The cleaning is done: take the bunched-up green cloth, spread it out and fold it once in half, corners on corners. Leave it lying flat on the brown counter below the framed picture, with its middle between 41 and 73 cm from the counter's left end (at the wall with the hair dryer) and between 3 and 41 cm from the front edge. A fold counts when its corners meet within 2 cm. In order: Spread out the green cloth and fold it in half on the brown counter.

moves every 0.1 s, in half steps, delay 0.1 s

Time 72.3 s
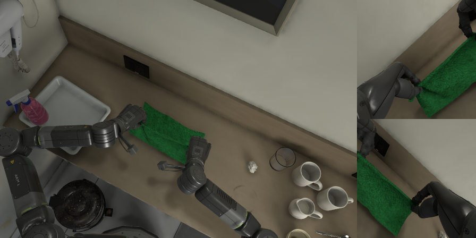C567 R533784346507595529524470592000t516537625i525548625m508549627r490543556l478542551e583769260 L485784371519595523440530426000t516464625i523452625m508451626r489457556l478459551e381757335

R532562569 L526562571
R526566559 L522566560
R521568546 L517566547
R517564534e485538505 L513564536
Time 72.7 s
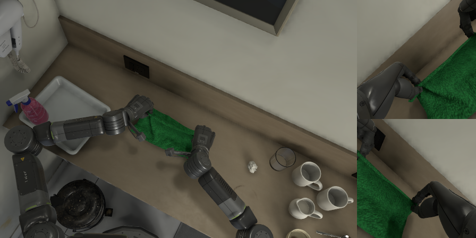C567 R539796360507595529524470592000t516537625i525548625m508549627r490543556l478542551e580773263 L490796385519595523440530426000t516464625i523452625m508451626r489457556l478459551e388762338

R512558521 L508556523
R509548512 L505544515
R504530505 L502528506
R502520499 L501516502
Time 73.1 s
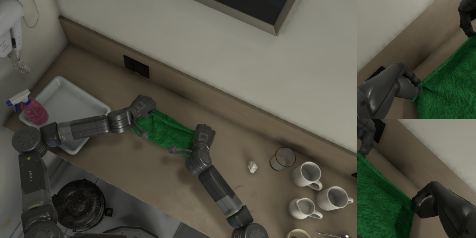C567 R541806365507595530524469592000t516537625i525548625m508549627r490543556l478542551e578779263 L492806390519595524441531426000t516463625i523452625m508451626r489457556l478459551e391767338

R501508497 L499508498
hold
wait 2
R502498499t501522492i496492497m497490494r500500501l500500501 L501496502t502477491i497508496m497510494r500500501
R503496503t500508496i499503500m499502497r500499502l500500503 L501494504t500491496i501495501m499498497l501502502e505490502
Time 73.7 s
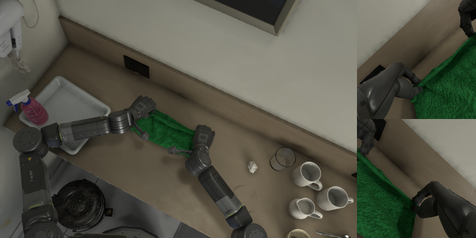C567 R541808365507595530524469592000t516537625i525548625m508549627r490543556l478542551e577780263 L492808390519595524441531426000t516463625i523452625m508451626r489457556l478459551e392768338

R504494505t499493499i500515501m499515499r500499505l501498506 L504494505t500506499i501485502m499485500r500501505l501502506
R506494504t499487499i500519500m500517499r500498505l501497507 L504494505t499512499i501481501m499482499r500502506l500501505
R504494505t499484500i499520498m499518500l500499503 L503496503t499516500i500481499m499481500l500501503
R504494505t500491501i499512499m499509500r500500502l500500502 L504494505t500509500m499491500l500500502
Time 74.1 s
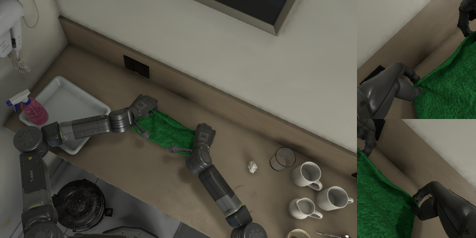C567 R542807366508595530524469592012t515533624i524558626m508561625r490542561l479540556e577780264 L492807392519595524441531426012t515467624i524441627m508439626r490458560l478461556e392767339

R503494503i500504500r500500502l500500502 L504492505t500503500i500495499r500500502
R504494505m499500500 L506492504l501500502
R506492511r500500502 L507492508i500501500r500500502
R508490516r500500502 L510490516r500500502l501500502
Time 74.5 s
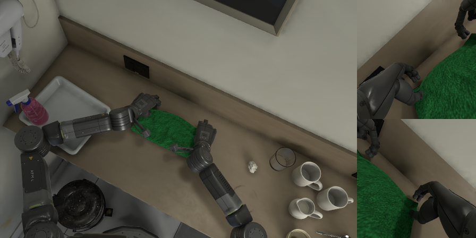C567 R543807367508595530524469592031t515524625i524570625m506570625r490541563l478539559e577779264 L493807393519595524441531426031t515476624i524430625m507430626r490459563l478461558e393767339

R511484517 L511484519
R508476516r500499501l501500500 L510476516r500501501
R505462509r500499501 L505462509r500501501
R500450500 L502450499
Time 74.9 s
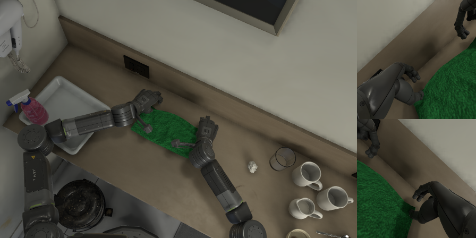C567 R544804371508595530524469592031t515524625i524569625m506570625r490541565l478539559e576777266 L495804397519595524441531426031t515476624i524431625m507430626r490459565l479461560e396765340

R500446494 L498444494
R499450492 L497450492
R500470494 L498468494
hold
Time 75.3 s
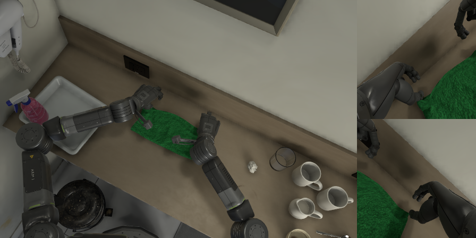C567 R544795371508595530524469592031t515524625i524569625m506570625r490540566l479539559e576773267 L495795397519595524441531426031t515476624i524431625m507430626r490460566l479461560e396762340

hold
hold
hold
R493502492t500507499i500496500m500495500 L490502489t500496500i500505500m500506500
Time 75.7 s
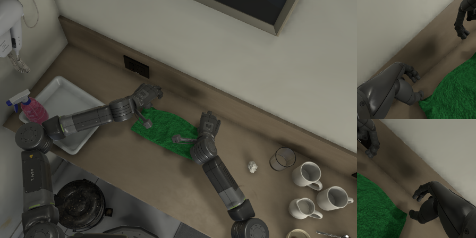C567 R544794371508595530524469592031t515524625i524569625m506570625r490540566l479539559e576772267 L495794397519595524441531426031t515476624i524431625m507430626r490460566l479461560e396761340

R486510486 L476510481
R479524484t500506500i500496500m500495500 L465524474t500496500i500505500m500506500e462506488
R480534486t500504500i500496500m500495500 L464534473t500496500i500505500m500506500
R484542491i500496500m500495500 L471542479i500505500m500506500
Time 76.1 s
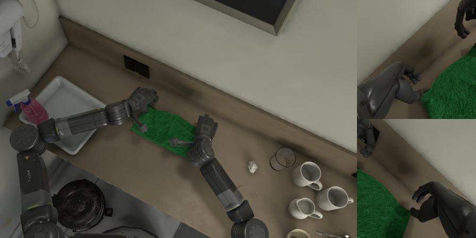C567 R541797369507595530524469592019t515530624i524565625m506564625r490540566l479539559e576773267 L490797393519595524441531426021t515472624i524436625m507437626r490460566l479461560e392762339

R492546495t500504500i500496500m500495500 L479544489t500496500i500505500m500506499
R499542496t500504500i500496500m500495500 L487540498t500496500i500505500m500506499
R505532496t500504500i500496500m500495500 L491530505t500496500i500505500m500506500
R513520495t500504500i500495500m500495500 L496518512t500496500i500505500
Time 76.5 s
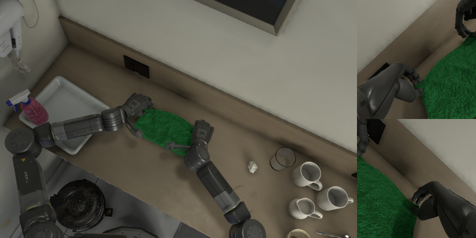C567 R540806368508595530524469592010t515535624i524560625m506558625r490540566l479539559e576778266 L486805392520595524441531426009t515467624i524442625m507444625r490460566l479461560e387765337

R518512496t500504500i500495500m500495500 L498508518t500496500i500505500m500505500
R520508497t500504500i500495500m500495500 L499502522t500496500i500506500m500506500
R520504497t500504500i500495500m500495500 L497500522t500496500i500506500
R519504495t500504500i500495500m500495500 L497500522t500496500i499506499m500504500
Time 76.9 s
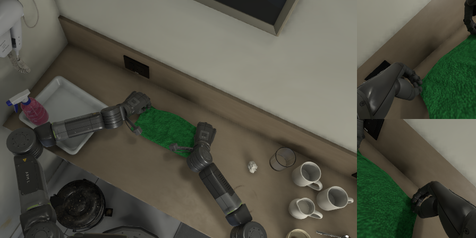C567 R543808368507595530524469592000t516539624i524554625m506552625r490540566l479539559e577779265 L485808396519595524441531426000t515463624i524448626m507451626r490460566l479461560e387767337

R518504496t499505501i499495500m500495500 L497502520t499496500
R513504495t499505500i499494499 L497504516t499495500
R511504496t499505499 L499504509t500494499
R509504497t500508498i498493498m500495498 L499502504t500492499
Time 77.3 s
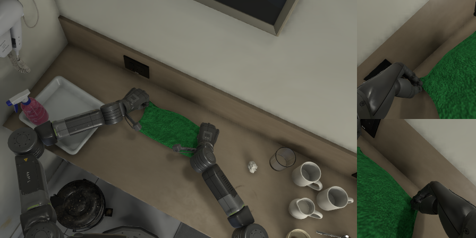C567 R546809368507595530524469592000t516543626i525551626m506549626r490540566l479539559e578779263 L484809400519595524441531426000t515461625i524451625m507452626r490460566l479461560e388767337

R508502497t501516494i497491496m499492495r500500498l500500498 L501498502i500502499
R508492497t502524490i496487494m498489493r500500497 L499490503
R507478495t502525489m498489493l501500497 L499476503t500490496i498505498m499506496r500500499l500500499
R504454494t501523490r500500497e501484504 L498452501t501483493i497508497m498510495r500500497l500500497
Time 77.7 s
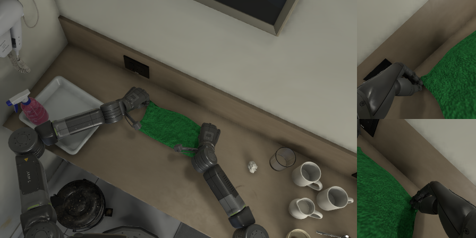C567 R547808368507595530524469592000t517546625i527549625m507546625r490540564l479539558e579779263 L484808401519595524441531426000t515459626i525451625m507451627r490460566l479461560e389767338

R501434491i493489495r500500497l501501498e502476506 L495432493t502476489i496511495m498513492l501500497
R496428484r500500497l500500498 L490428484t502477490m498512493r500500497
R494436479r500500497l500500498 L485438478r500500497l501499498e483470494
R496462482t498498500i498501500m499505501r500501497l500500498 L488462483t501494498i498500499m501500498l500500498
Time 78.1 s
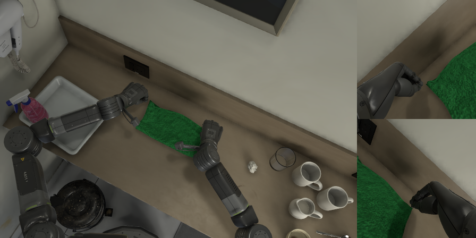C567 R547797366508595530524469592000t517546625i526550626m507546625r490540561l479540555e580775263 L483797400519595524441531426000t515456624i525452625m505453625r490460563l479461557e387763337

R499482492i498500500r500501500l500501500 Lt500498499i499499500m501498499r500500497l500500498
Rr500501503l500500503 Lt500500499i499499501m501498500r500499499
Rt498502499i498496499m500501500r500500505 Lt500498499i500501500r500499501l500500501
Ri499496499m500501500r499500503 Lt500497498i499502499m500501499
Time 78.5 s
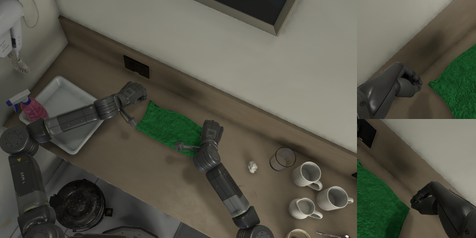C567 R547794365508595530524469592000t517544625i524553626m506548625r491541561l479540556e580773262 L482794398519595524441531426000t515457624i524449626m506449626r490460560l479461554e385760337

Rt499500500i499497499r499500502l500500501 Lt500496499
Rt499499499i499498499m500503501r500500502l500500501 Li499502499
Rl500499502 Lr500500499l500499499
Rt499501499
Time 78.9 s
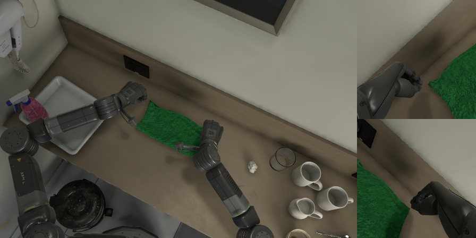C567 R546794365508595530524469592000t516543625i524551626m506548624r490541564l478540558e580773262 L482794398519595524441531426000t515457624i524449625m506449625r490459562l478460556e385760337

Rt500503499m500502501
Rt500504498i500500499r500500499l501501499 Ll501500500
Rr500500498
Ri501501500m500499500l500501498
Rt501505499i501501500r500500498l500500498
R500494494t501504499i501503501m500501500 L498494494t500498499i500501500m500501500
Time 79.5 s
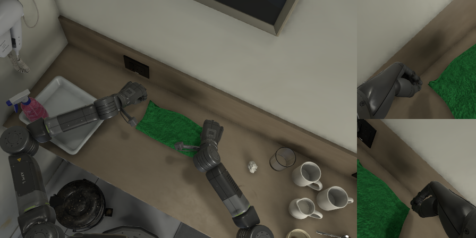C567 R547794365508595530524469592000t515541624i523548625m506549625r490541563l479540557e580773262 L482794398519595524441531426000t515457624i524449625m506449625r490459561l479460555e385760337

R499482485t500494500i502510502m500509501r500500501l500500501 L492482490t500507500i501493501m500492501r500500502l500500501
R499466473t500482500i502522502m500520501 L482464481t500519501i501482501m500482502l500500502
R497444456t500476500i501524500m500523501r500500502l500500502 L471444468t500523500i501479500m500479501l500500503
R500432441t500482500i500518499m500517500r500500502 L460430459500502500500t500518500i500484499m500483499r500500502l500500502
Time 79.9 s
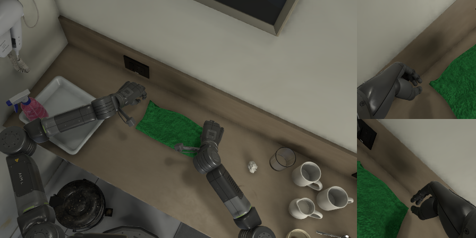C567 R546790362508595530524469592015t515532624i525561628m506563626r490541564l478540558e581771262 L480790396519595524441531426015t515468625i525438627m506437627r490459562l478460556e384759336

R504428428502498499500i499510498l500500501 L451426454502504499500i499492499m500492499r500500502l500500502
R511432419504494499500i499503499r500500502 L444430452503506497500m500497499r500500502
R519438412504490499500 L439438450503508497500r500500502l500501501
R523444411506490500500l501499501 L439444450503510497500
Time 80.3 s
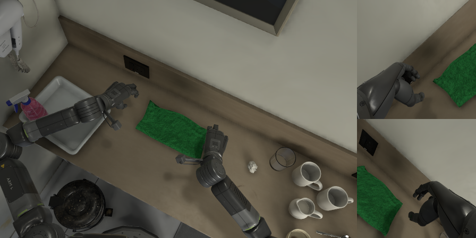C567 R547777348508594532521467592042t515518624i524575626m506575626r490540566l478540559e587766254 L470777388522594525439533428040t515481624i524426625m506426626r490459565l478460559e374755330

R525448410506490500500t500501500 L439448450505510496500
R522456420504490501500 L446456456505510496500
R518466438504492499500 L458466466503508497500
R512478462 L475478479
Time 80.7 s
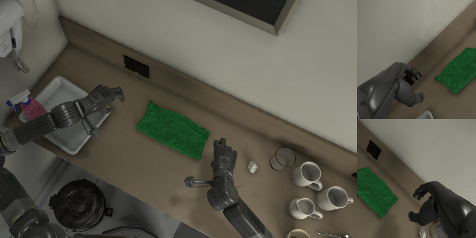C567 R551767332506593536515463592041t515519624i524575625m506575626r490540566l479539560e595763240 L458767379526593527435537433040t515481624i524426625m506426625r490459566l478461559e362755321

L490488491
hold
hold
hold
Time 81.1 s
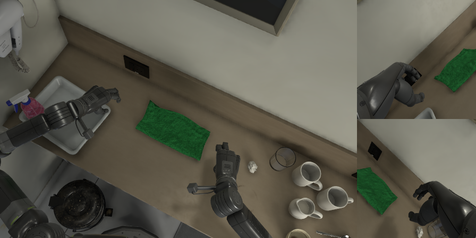C567 R552766329506593537514463592041t515519624i524575625m506575626r490540566l479539560e596762235 L456766377526593526435537434040t515481624i524426625m506426625r490459566l478461559e359755318

hold
hold
hold
R501498497
hold
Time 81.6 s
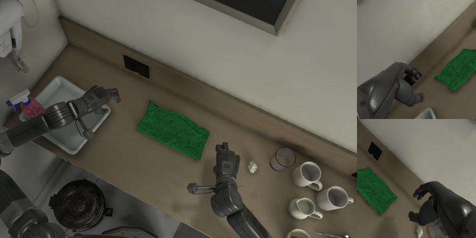C567 R552766329506593537514463592041t515519624i524575625m506575626r490540566l479539560e596762235 L456766377526593526435537434040t515481624i524426625m506426625r490459566l478461559e359755318

hold
hold
hold
hold
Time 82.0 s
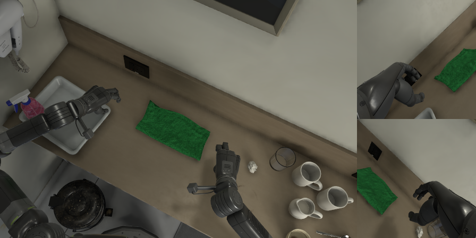C567 R552766329506593537514463592041t515519624i524575625m506575626r490540566l479539560e596762235 L456766377526593526435537434040t515481624i524426625m506426625r490459566l478461559e359755318

done
